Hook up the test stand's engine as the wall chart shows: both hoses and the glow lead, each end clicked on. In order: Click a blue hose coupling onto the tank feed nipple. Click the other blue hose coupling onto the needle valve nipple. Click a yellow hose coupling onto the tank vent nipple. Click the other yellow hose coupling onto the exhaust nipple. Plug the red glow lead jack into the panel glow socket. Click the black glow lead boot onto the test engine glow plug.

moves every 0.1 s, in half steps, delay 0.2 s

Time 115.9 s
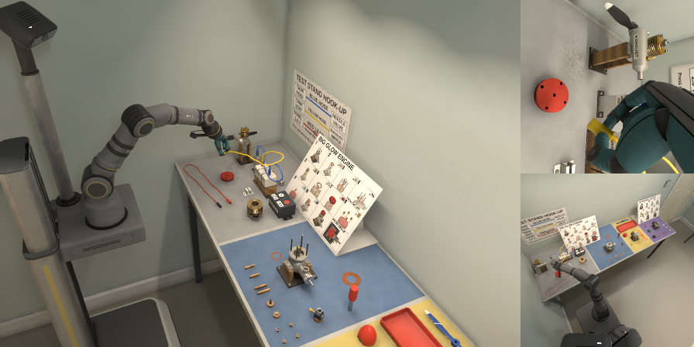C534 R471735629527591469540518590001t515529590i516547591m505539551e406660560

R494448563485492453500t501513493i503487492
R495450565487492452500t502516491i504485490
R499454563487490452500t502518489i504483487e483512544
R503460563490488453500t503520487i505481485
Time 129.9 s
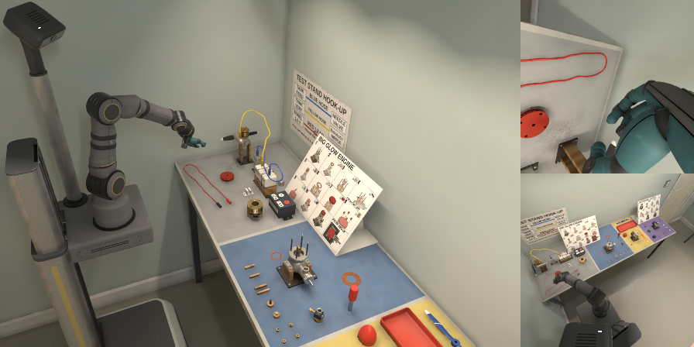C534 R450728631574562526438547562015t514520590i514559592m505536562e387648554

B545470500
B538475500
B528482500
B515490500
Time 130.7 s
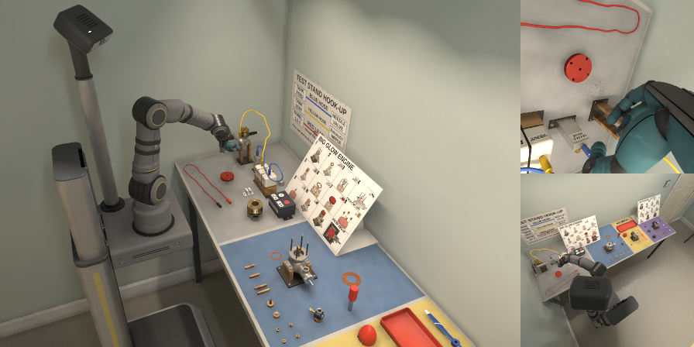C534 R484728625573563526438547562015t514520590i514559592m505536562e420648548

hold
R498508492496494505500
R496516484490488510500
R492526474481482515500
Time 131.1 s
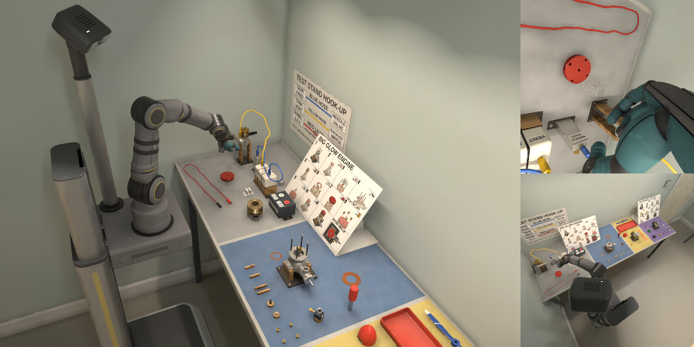C534 R483728625574563526438547562015t514520590i514559592m505536562e419648548

R491534468476476518500
R489540465471474521500
R488542463469472522500
R489542465467470523500
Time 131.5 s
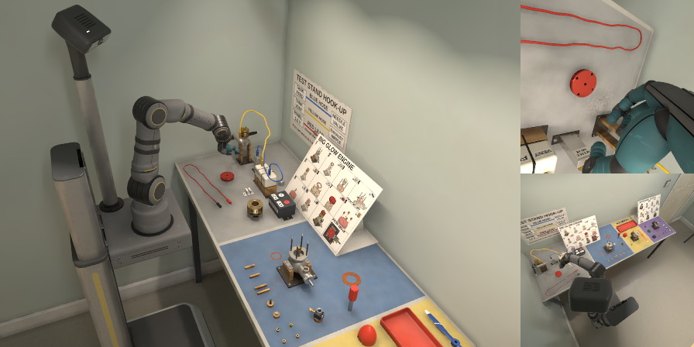C534 R482732622567570527430548553015t514520590i514559592m505536562e421648550

R489542465467470523500
R490542466467470523500
R490540466466472521500
R490540469465472520500
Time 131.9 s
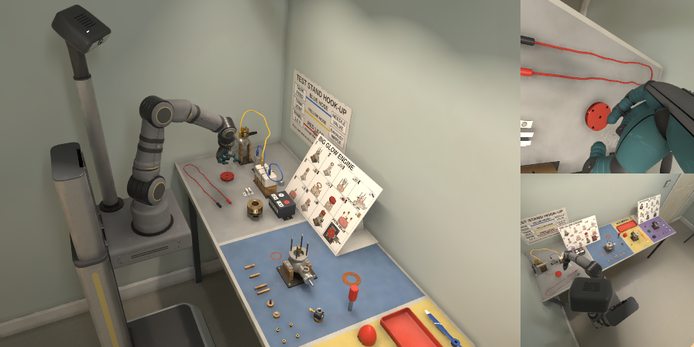C534 R479739616553582523417546531015t514520590i514559592m505536562e425650556

R491540473464472518500
R492540477462472519500
R494540481462472519500
R495540482463472516500e515546567
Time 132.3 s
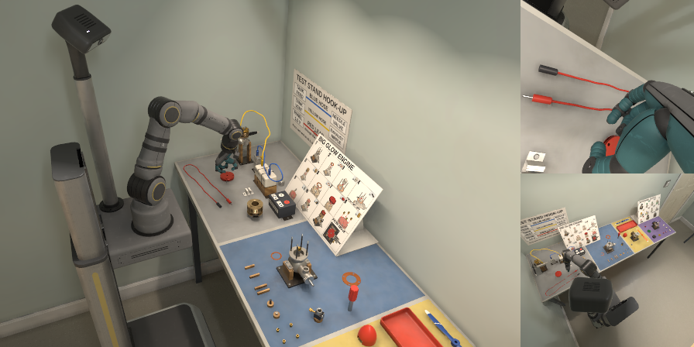C534 R477746611540591514408539508015t514520590i514559592m505536562e429654563

R493540483462472514500e503552574
R495538487464472513500e494556575
R497534490465474511500e494558570
R499532494469476510500e494558563
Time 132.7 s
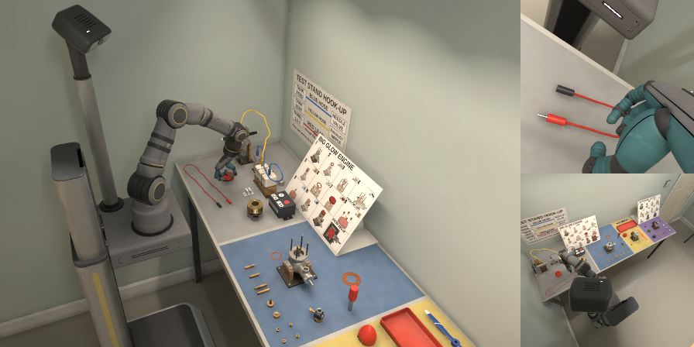C534 R475753608530595500405529486015t514520590i514559592m505536562e432661574

R500530496470478508500e493558557
R499528498473478509500e491560553
R500528500472478507500e490564552
R500528500473480506500e486566549
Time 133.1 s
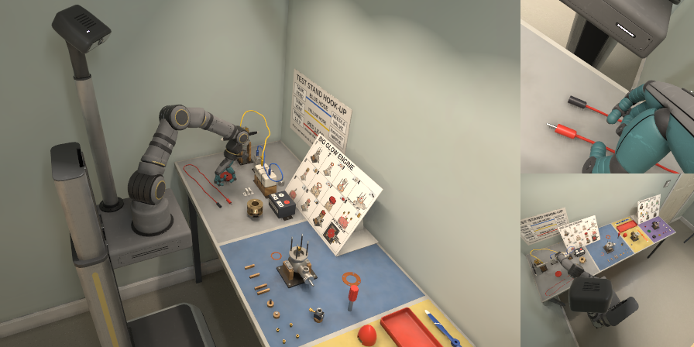C534 R474759606525596485407519468015t514520590i514559592m505536562e432671584

R500530500472480504500e484568546
R500528500472480504500e486568540
R500528500474480503500e484568537
R500524500478482501500e484560529
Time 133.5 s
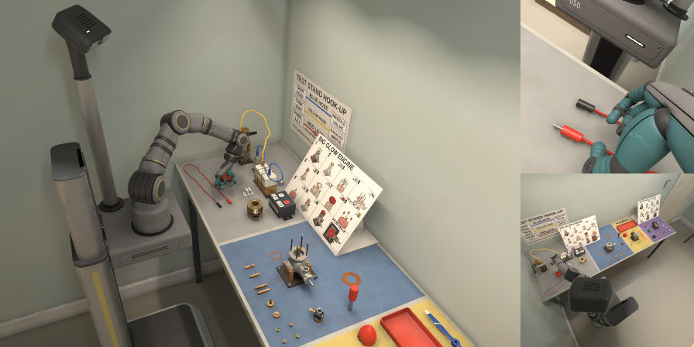C534 R474764606524593473411510455015t514520590i514559592m505536562e430681593

R499518498482486501500e485548522
R499510498
R501504497494496501500
hold
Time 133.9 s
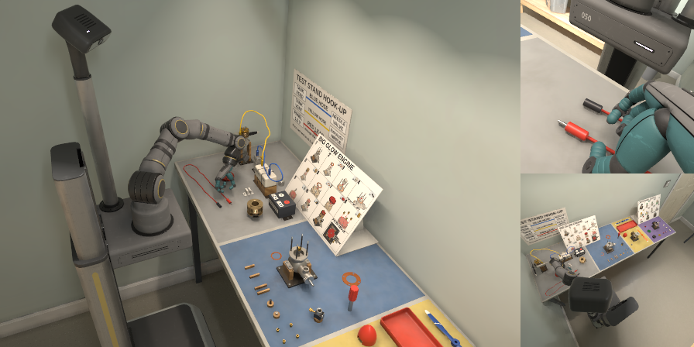C534 R474768606526589463416501445015t514520590i514559592m505536562e427691598

R502500499
hold
hold
R504508486495502496500t500502500i500498500e494512506
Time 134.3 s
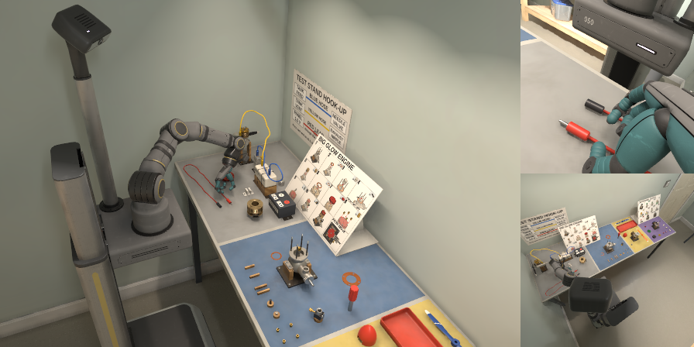C534 R474768606526588461417499444015t514520590i514559592m505536562e427693598

R506518474492504493500t500504499i501496499m500500498e490524510
R509528463488506491500t500501500i500499500m499500500e488532511
R509532463486508492500m500500501e490538510
R508532470489506492500m500500501e494538510
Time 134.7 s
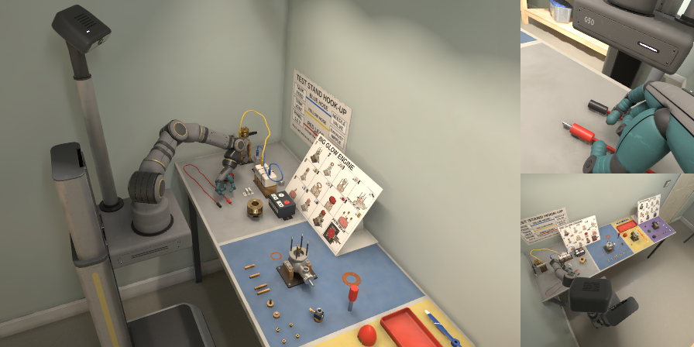C534 R475770603527587458417500445012t514522590i514556591m505536562e426695599

R505528481e493534508
R506524490
R503520494
hold
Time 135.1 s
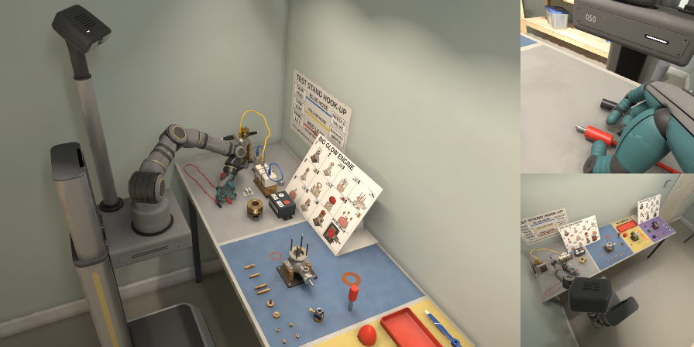C534 R476775599529583452415500447013t514521590i514557592m505536562e425701601

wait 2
Rt500503500i500498500
Rt500505500i500495500
hold
Ri501496500
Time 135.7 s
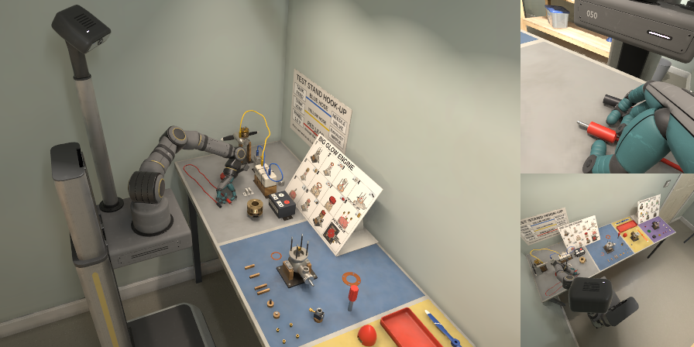C534 R476777599530583452415500447013t515521590i514557591m505536562e425703601

Ri500496500
Ri500496501
Rt499502501i500496501
Rt499503500i500496500
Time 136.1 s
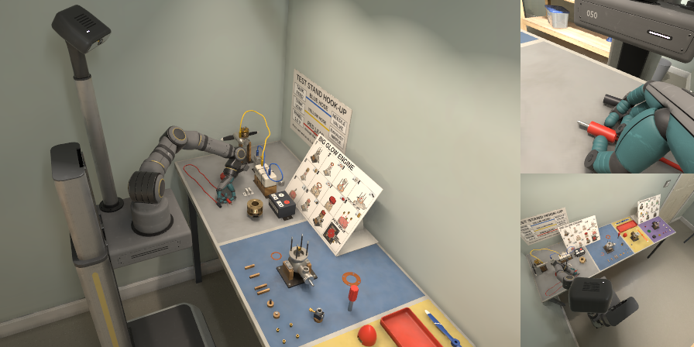C534 R476777598530583452415500447006t515526590i515552591m505536562e425703601

Ri501495500
Rt499499500i500499500
Rt500502499i501497499m500500499
Rt500505498i501494497m500500497
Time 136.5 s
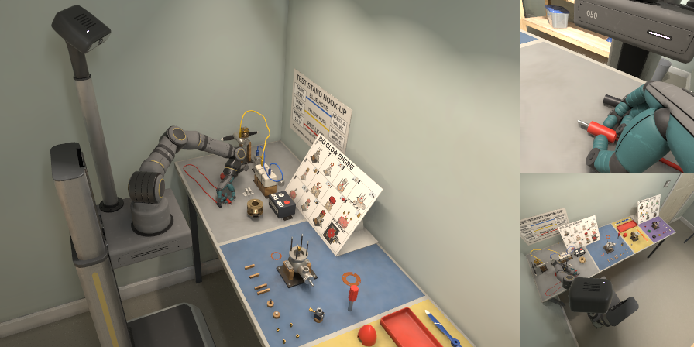C534 R476777598529583452415500447003t515527590i515549592m505536562e425703601

Rt500507498
Ri501494497m500500497
Ri501494497m500500497
hold
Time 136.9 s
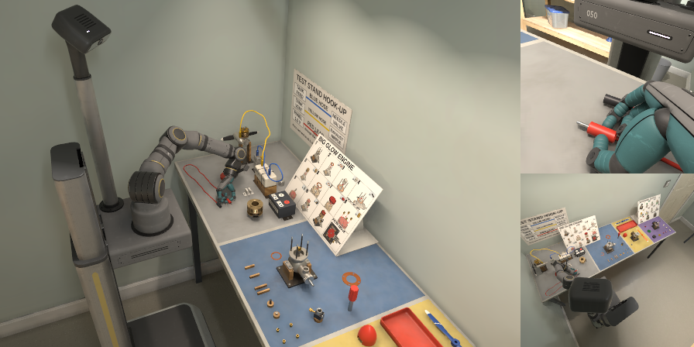C534 R476777598529583452415500447002t515527590i516547591m505536560e425703601

hold
R501480497t501512494i502489493m500500497
R503456498501500502500t502520488i504482487
R511430499508504502500t503523485i505480484
R521418500517510506500t502518489i504483488m500500498
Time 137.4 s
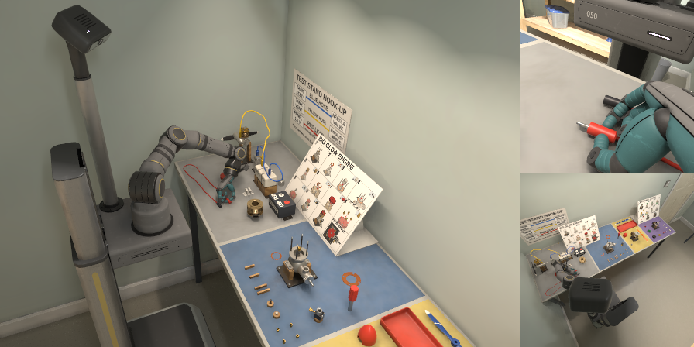C534 R476776598529583452415500447001t515528590i516547591m505537556e424703601

R532418500525518509500t502515492i503486491m500500498
R542422502534522511500t501512494i502488493
R547428501538524511500m500501499
R549430502543526510500i502488493
